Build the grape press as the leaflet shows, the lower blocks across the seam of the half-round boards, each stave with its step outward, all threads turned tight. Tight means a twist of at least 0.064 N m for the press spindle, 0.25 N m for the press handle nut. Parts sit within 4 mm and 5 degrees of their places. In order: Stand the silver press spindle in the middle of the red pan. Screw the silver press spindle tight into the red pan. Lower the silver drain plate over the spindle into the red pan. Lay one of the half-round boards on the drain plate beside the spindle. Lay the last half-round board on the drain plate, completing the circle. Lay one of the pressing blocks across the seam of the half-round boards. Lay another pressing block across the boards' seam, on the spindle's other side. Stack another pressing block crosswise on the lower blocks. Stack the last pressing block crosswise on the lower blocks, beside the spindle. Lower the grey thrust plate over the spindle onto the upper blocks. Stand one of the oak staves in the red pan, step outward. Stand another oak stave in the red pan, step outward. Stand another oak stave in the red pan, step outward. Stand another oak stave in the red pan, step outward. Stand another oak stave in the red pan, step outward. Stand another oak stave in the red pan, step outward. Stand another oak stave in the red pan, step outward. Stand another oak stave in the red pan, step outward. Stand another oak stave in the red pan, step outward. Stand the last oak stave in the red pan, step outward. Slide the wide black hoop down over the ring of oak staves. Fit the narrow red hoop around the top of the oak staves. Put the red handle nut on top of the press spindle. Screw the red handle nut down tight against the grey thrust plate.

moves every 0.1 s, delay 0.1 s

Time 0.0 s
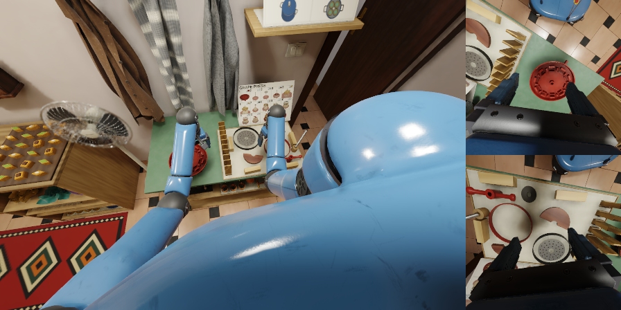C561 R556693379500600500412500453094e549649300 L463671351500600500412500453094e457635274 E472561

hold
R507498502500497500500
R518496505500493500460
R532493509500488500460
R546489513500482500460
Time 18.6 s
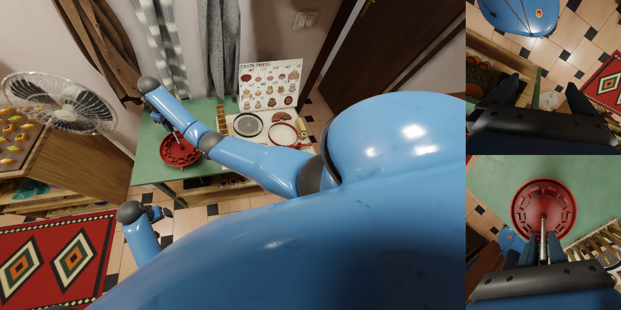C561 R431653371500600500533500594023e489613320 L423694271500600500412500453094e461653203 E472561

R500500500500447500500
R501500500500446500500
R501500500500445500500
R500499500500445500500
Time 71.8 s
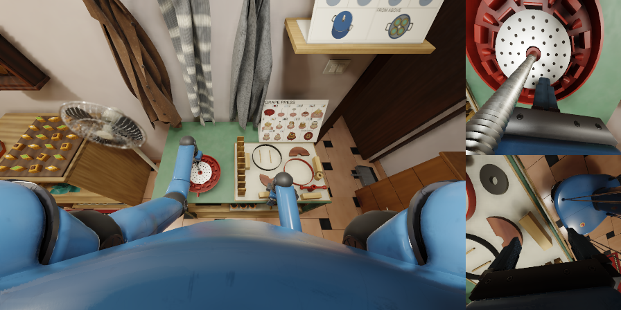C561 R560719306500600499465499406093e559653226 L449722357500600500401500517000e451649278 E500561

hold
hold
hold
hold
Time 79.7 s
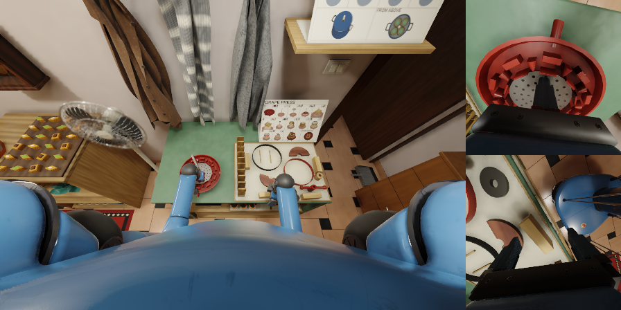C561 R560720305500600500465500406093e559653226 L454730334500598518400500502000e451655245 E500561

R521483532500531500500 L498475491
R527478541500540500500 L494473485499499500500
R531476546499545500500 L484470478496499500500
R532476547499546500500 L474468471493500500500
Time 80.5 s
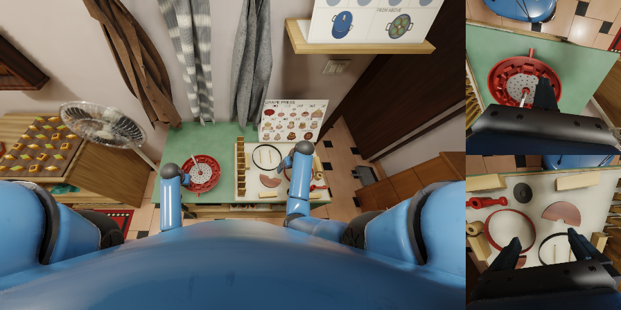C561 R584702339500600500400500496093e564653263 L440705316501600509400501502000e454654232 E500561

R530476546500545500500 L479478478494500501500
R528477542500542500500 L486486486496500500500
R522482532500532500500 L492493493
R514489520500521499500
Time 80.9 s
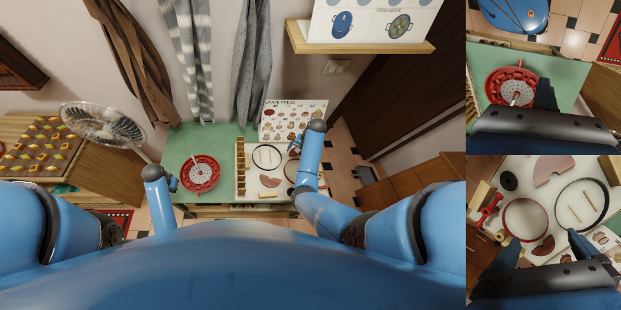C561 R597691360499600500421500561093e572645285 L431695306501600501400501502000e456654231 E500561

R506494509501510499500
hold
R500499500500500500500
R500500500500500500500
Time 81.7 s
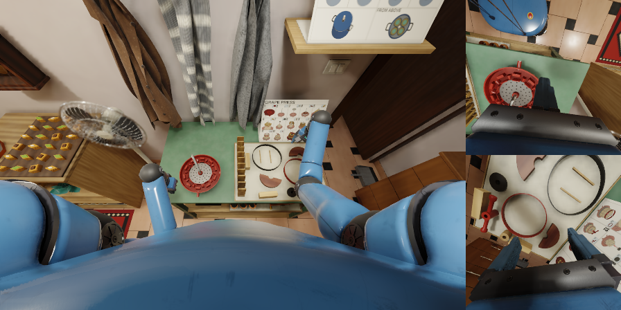C561 R601689365500600500434500575093e575641290 L430695305501600500400501502000e456654231 E500561

R500520499e500521500 L500520500e499521500
R500524500e500521500 L500524500e500520499
R500524500e500520500 L500525500e500520499
R500521500e500520500 L500521500e500520500
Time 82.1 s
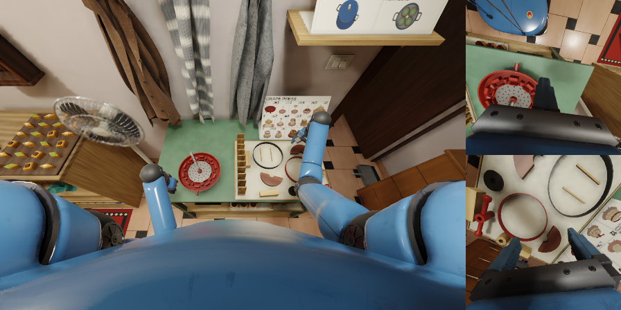C561 R601690365500600500434500575093e575641290 L430696305501600500400501502000e456653231 E500561

R500519500e500520500 L500519500e500520500
R500519500e500520500 L500519500e500520500
R500520500e500520500 L500520500e500520500
R500520500e500520500 L500519500e500520500
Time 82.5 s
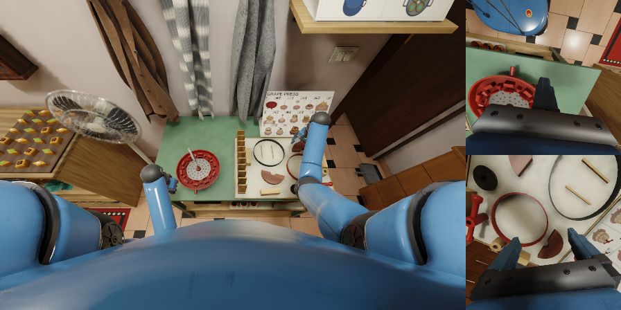C561 R601690365500600500434500575093e575641290 L430697305501600500400501502000e456654231 E500561

R500519500e500520500 L500519500e500520500
R500519500e500520500 L500520500e500520500
R500520500e500520500 L500520500e500520500
R500520500e500520500 L500520499e500520500
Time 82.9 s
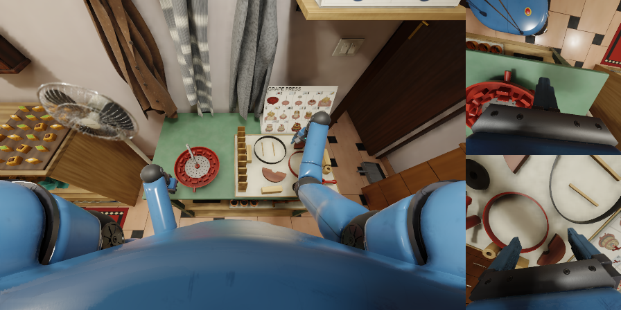C561 R601690365500600500434500575093e575641290 L430697305501600500400501502000e456653231 E500561

R500519500e500520500 L500519499e500520500
R500517500e500520500 L500517500e499520501
R500513500e500520501 L500513500e499520502
R500507500e500512500 L500507500e499513501
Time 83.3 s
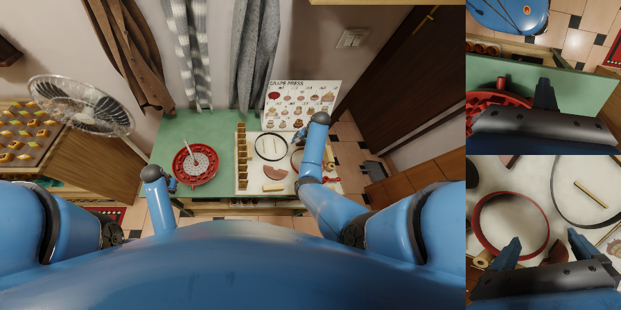C561 R601690365500600500434500575093e575641290 L430696305501600500400501502000e456653231 E500561

hold
hold
hold
hold
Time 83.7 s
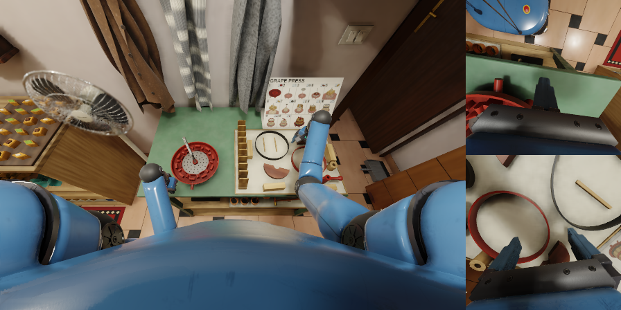C561 R601688365500600500434500575093e575641290 L430695305501600500400501502000e456653232 E500561

R504501507500506500500
R508501515500514499486
R514501525500522499500
R518502533501528499500
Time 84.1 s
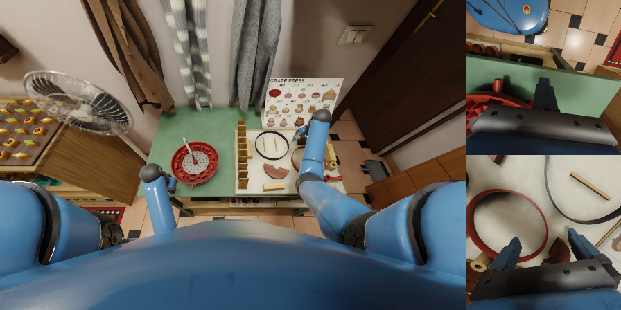C561 R603689369501600500442500581093e576639294 L430695305501600500400501502000e456654232 E500561

R519502535501530498500
R518501533501528498500
R513501524501521498500
R508502514501513499500
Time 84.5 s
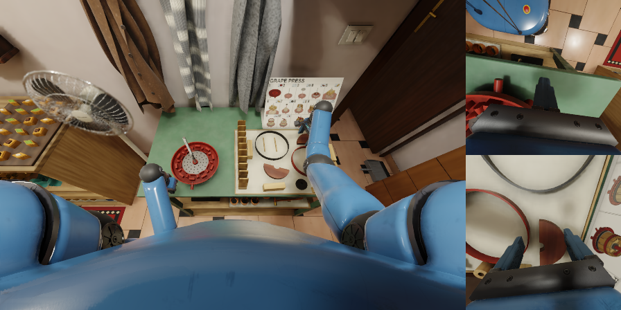C561 R610690383503600500482501598079e582625308 L430695305501600500400501502000e456654231 E500561

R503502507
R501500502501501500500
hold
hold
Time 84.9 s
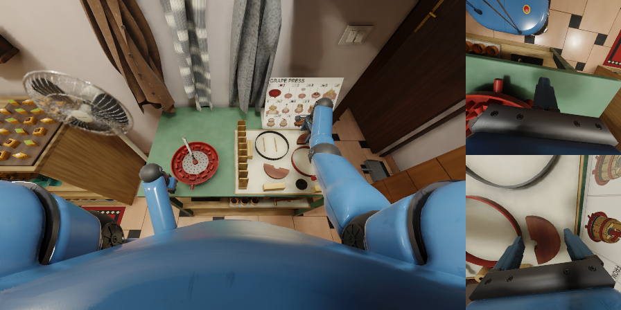C561 R613691387503600500493500600079e584619313 L430695305501600500400501502000e456654232 E500561

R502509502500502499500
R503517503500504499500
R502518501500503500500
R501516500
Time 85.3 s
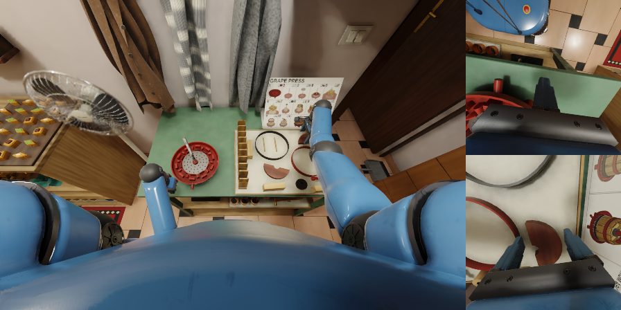C561 R613693388504600500495500600079e585617315 L430695305501600500400501502000e456654232 E500561

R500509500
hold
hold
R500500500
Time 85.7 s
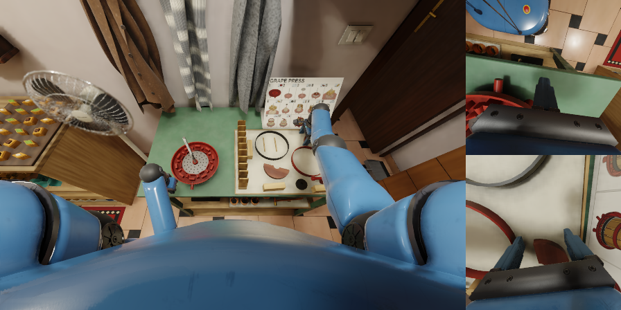C561 R613699388504600500497500600079e585613317 L430695305501600500400501502000e456654232 E500561

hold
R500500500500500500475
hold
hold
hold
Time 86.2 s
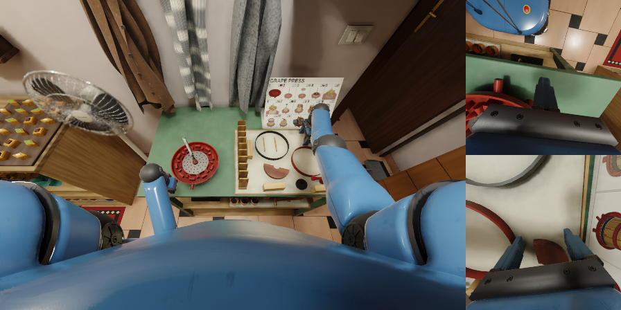C561 R613699388504600500497500600079e585613317 L430695305501600500400501502000e456654232 E500561

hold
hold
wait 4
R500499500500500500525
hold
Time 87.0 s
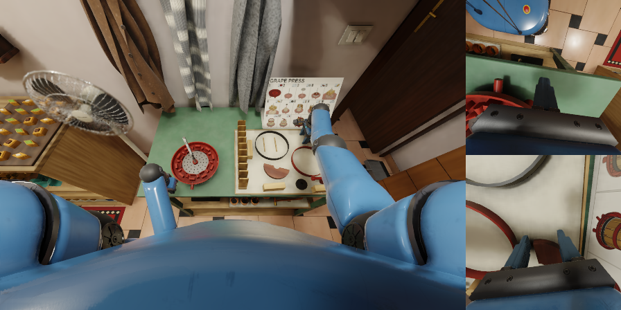C561 R613699388504600500497500600054e586613317 L430695305501600500400501502000e456654232 E500561

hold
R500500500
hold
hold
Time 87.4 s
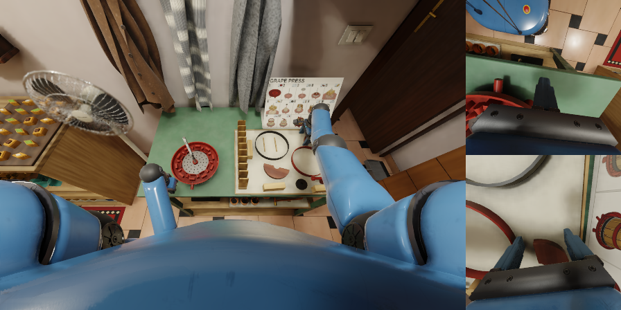C561 R613699388504600500497500600079e586613317 L430695305501600500400501502000e456654232 E500561

R500495500
R500487500
R499483499
R498483500
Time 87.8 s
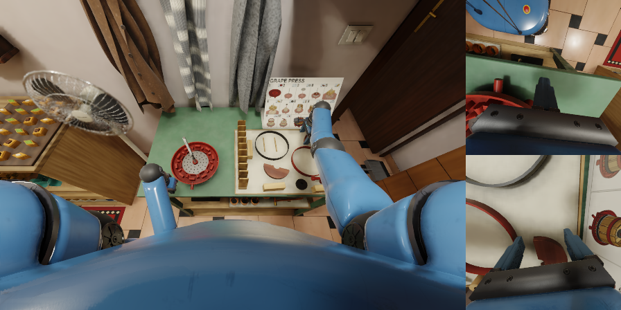C561 R613695388504600500497500600079e585615316 L430695305501600500400501502000e456654231 E500561

R498487501
R499494500
hold
hold
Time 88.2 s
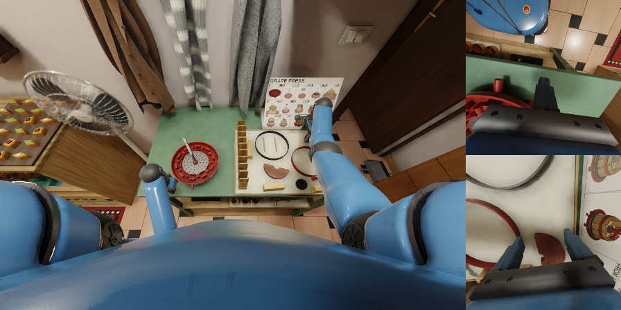C561 R613691388504600500497500600079e584618314 L430695305501600500400501502000e456654232 E500561

R492500492500501500500
R483499483500503500506
R473499474500505500500
R466499467500505500500
